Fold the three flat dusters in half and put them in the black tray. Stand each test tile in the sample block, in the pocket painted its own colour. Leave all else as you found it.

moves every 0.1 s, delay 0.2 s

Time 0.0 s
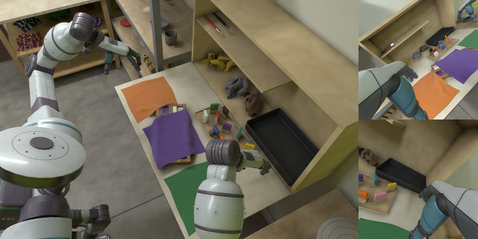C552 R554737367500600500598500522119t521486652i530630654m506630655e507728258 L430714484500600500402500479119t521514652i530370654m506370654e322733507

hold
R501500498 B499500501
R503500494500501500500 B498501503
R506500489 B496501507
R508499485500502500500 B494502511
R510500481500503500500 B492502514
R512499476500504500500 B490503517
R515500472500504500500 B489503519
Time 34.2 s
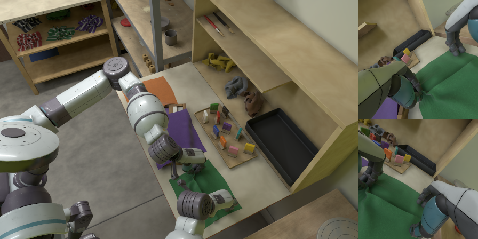C552 R529764342498600499592502540062t521517653i530601655m506599655e473738224 L508766384500600500408500460000t522449651i530430653m506430653e428712475

R500507500t500501500i500498500m500499500
R501505500t500499500i500498500
hold
Rm499502501
Rt500501500i500498500m499499500
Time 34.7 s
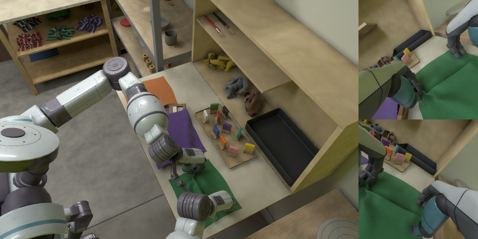C552 R529766342499600499592501540057t521519653i530598654m506597654e472738224 L508766384500600500408500460000t522449651i530430653m506430653e428712475

R500503500t500504500
Rt501511499i500494500m500497500
Rt501517498i500490499m500495500
Rt501518497i500488498m500493499
Rt501515497i500488498m500491499
Rt500507498i500493499
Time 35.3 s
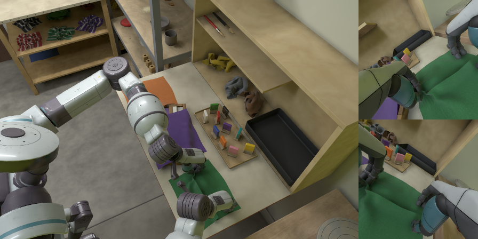C552 R529766342499600500592501540041t522531652i529590654m506594654e472738224 L508767384500600500408500460000t522449651i530430653m506430653e428712475

Rt500500501i500497500m500495500
Rt499497502i500500501m500497501
Rt499495502i500501501
Rt500499501i500499501m500497501
hold
Rt500502500i500498500m500496500
Rt500507498i500494499m500495499
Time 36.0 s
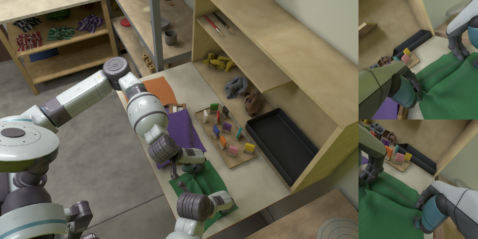C552 R529766342499600499592501540026t522537652i529582654m506585654e472738224 L508766384500600500408500460000t522449651i530430653m506430653e428712475

Rt500509498i500493498m500494499
Rt501515495i500488497m500493498
Rt502515495i500489497m500493498
R501502500t502515495i500489497m500493498
Rt501512496e500495499
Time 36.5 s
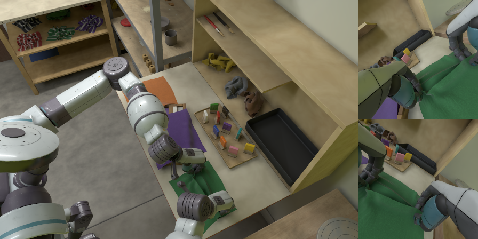C552 R528767342499600499592501540006t523549649i529573652m506578652e472738224 L508767384500600500408500460000t522449651i530430653m506430653e428712475

R501502500t501512496i500491497m500494499
Rt501513496i500490497m501494499
Rm501493499
Rt500514495i500489497m501493498
Rt500515494i499488496m500492497
R500504501i499487496m500492497
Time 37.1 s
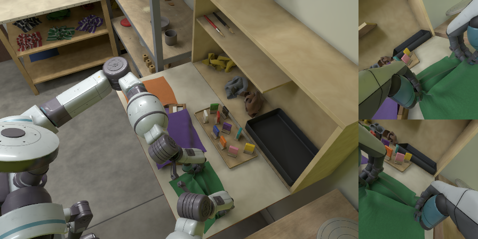C552 R529767342499600499592502540001t524552649i530571652m506575654e472737223 L508766384500600500408500460000t522449651i530430653m506430653e428712475

Rt500516494m500492497
hold
Rt501517494i500487495m501491497
hold
R501505500i500486495
Rt501517493m500491496
hold
Rt501518493
R500504500i499485495
R500502500 L500500501
R500499499500499500500i499485494m501491496 L500498501500499500500
R501495499t501519492i500484494 L500495501
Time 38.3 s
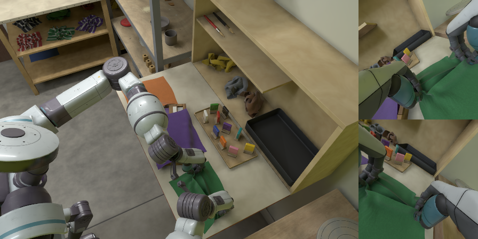C552 R528766342499600500592501540000t524552650i530571653m506572654e472737223 L508766384500600500408500460000t522449651i530430653m506430653e428712475

R501492498500499499500 L501492500500498500500
R500489499501498499500m500496499 L501489500
R499487499 L500488500
R500484500t501519492 L500486501501499500500e500490498
R500483500i499484493m500496498 L500484501e499489499
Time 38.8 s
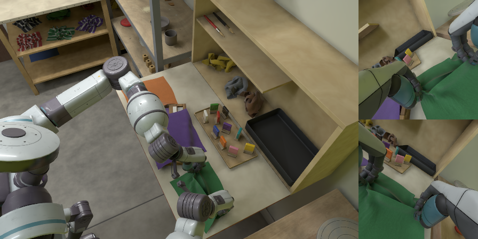C552 R529764341499600500591501542000t524552650i530570654m506567652e472736223 L509764384500600500409500458000t522449651i530430653m507430653e428711475

R501481500t501520492 L501482501e499486498
R501480500 L501480500
R501478500m500496498 L501478500
R501476500i499483493m500495498 L501477501
R501475500 L501475501
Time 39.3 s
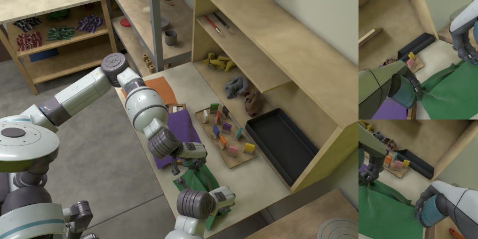C552 R529755341500600500591500542000t524553651i530571654m506566652e473734224 L509755385500600501410500457000t523449651i530430653m507430653e428705474

R501476501 L501475501
R501476501e505497505 L501476500e498486498
R501476500e506493507 L501477500e498485498
R501478500 L501478500e498486497
R501481500 L500481501e498491499
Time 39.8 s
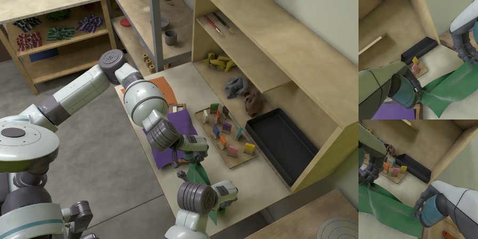C552 R529743341500600501591500542000t524553651i531571654m506566652e476731227 L509743385500600501410500457000t523449651i530430653m507430653e427700473

R501483501 L501481501e498491499
R501485501 L501485500e499494499
R500492500 L500492500e499495499
hold
hold
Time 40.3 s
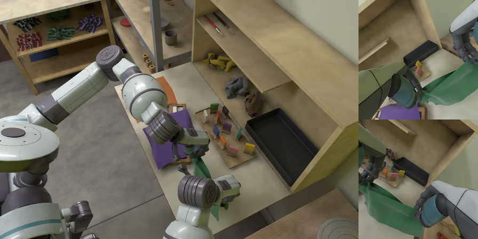C552 R530733342500600500591500542000t524553651i531571654m506566652e478728230 L510734385500600501410500457000t523449651i530430653m507430653e426694472

hold
hold
hold
hold
R500500500
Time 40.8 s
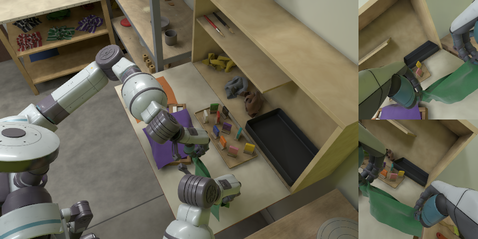C552 R530732341500600500591500542000t524553651i531571654m506566652e478728230 L510733385500600501410500457000t523449651i530430653m507430653e426694472

hold
hold
hold
hold
hold
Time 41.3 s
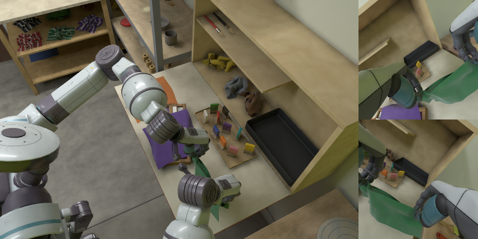C552 R530732341500600500591500542000t524553651i531571654m506566652e478728230 L510733385500600501410500457000t523449651i530430653m507430653e426694472

hold
R495502497 L495502497
R489504493 L489504493
R483505490 L484505489
R481506488 L481505487
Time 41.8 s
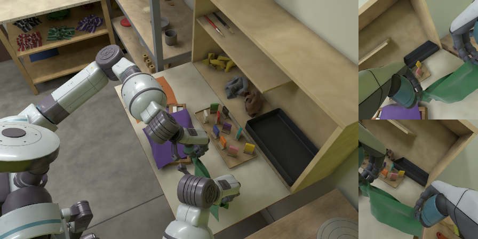C552 R529733341500600500591500542000t524553651i531571654m506566652e478728230 L509733384500600501410500457000t523449651i530430653m507430653e426694472

R479507487 L479507487
R479508487 L478508487e501500499
R480508488 L480509488e501498498
R482509489 L482508489
R487509491 L487509492
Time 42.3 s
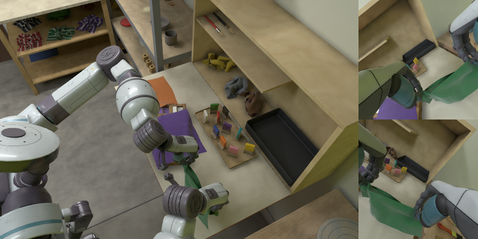C552 R519736335500600500591500542000t524553651i531571654m506566652e471728222 L499737378500600501410500457000t523449651i530430653m507430653e427694472

R492509494 L492509494499500501500
R498509499 L498510498
R503509502 L503510502
R509509504 L508509505
R512510505 L512509506
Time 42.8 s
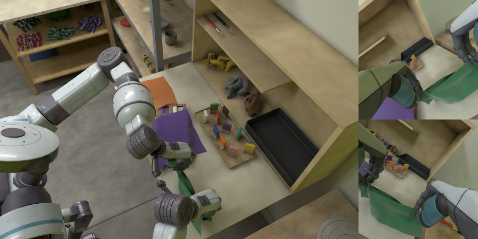C552 R514741332500600500591500542000t524553651i531571654m506566652e466728216 L494741375499600500410500457000t523449651i530430653m507430653e428696471

R515511507 L515510507
R517510508 L517510508
R519510509 L518511509e500505502
R519511509 L519511510
R519511509500500499500 L518511510
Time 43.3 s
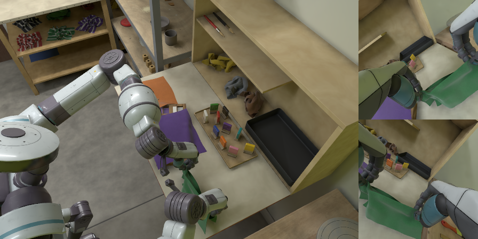C552 R521746335499600500591501542000t524553651i531571654m506566652e468731219 L501746378499600500410499457000t523449651i530430653m507430653e428699472

R518511508 L518511509
R517511508 L517511508
R517511508 L517511508
R517512508 L517512508
R518513508 L518513509e502506499
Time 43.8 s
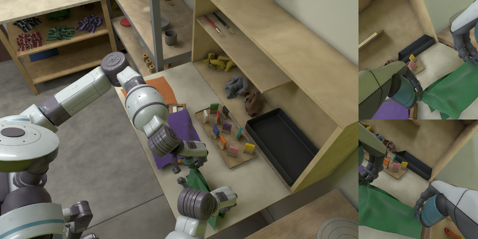C552 R530751339500600500591500543000t524553651i531571654m506566652e472733224 L510751383499600500410499457000t523449651i530430653m507430653e429703472

R518514509 L518514509e501504500
R518513509e507503509 L518513509e502506500
R518512508 L517513509
R517511508 L517512509
R516513508 L516512508
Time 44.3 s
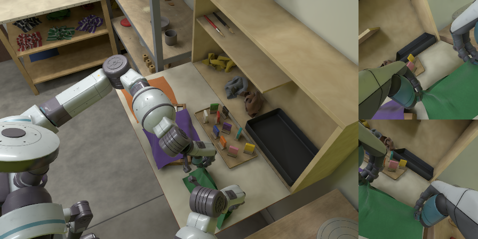C552 R539758344500600500591500542000t524553651i531571654m506566652e476737228 L519758387499600500410499457000t523449651i530430653m507430653e430706472

R515512507 L515511507
R513510506 L513509506
R510507505 L510508506
R506504503 L506504504
L502502501
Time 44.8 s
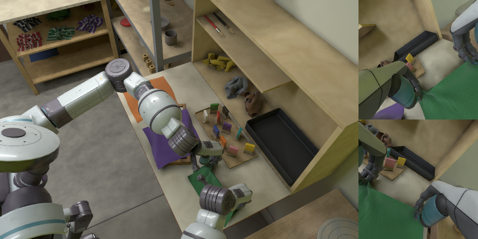C552 R546763347500600500591500543000t524553651i531571654m506566652e479739233 L526763391499600500410499457000t523449651i530430653m507430653e431711471

hold
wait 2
Lt502479492
Rt500512495i499488495m501500499 Lt501487495i500510496m500502499
R501499500t498497500i499499499m500507501 L500499500t500502500i500500499m499496501
Rt498486502i499506500m500512502 Lt499512502i500494501m499492502
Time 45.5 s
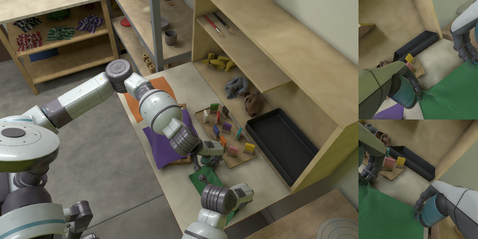C552 R547764348500600500591500543000t524553651i531571654m506566652e480739234 L527764391499600500410499457000t523448651i530429654m507430653e431712471

R500499500t498484502i499507500m500511502 Lt498515502i500492501m499492501
Rt499486502i500508501 Lt499513502m500495501
Rt499494501i500503501m500502501 Lt500506501
Rt500499500 Lt500501500
Rt500499500i500502500m500502500 L500499500t500501500i500499500m500499500
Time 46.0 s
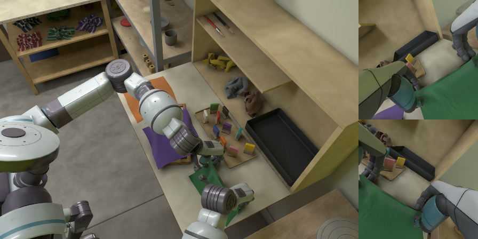C552 R548763348500600500591500542021t521537653i530578654m506579654e480739234 L527764391499600500410499457020t521462653i530422654m506421654e431712471

R500496500 L500496500t500502500i500498500m500498500
R500492500 L500492500t500502500
R500487500t500496500i500503500m500503500 L500487500t500504500i500496500m500496500e499489499
R500484500t500498500i500502500m500502500 L500484500t500501500i500499500m500499500
R500484500t500495500i500505500m500505500 L500484500t500504500i500496500m500496500
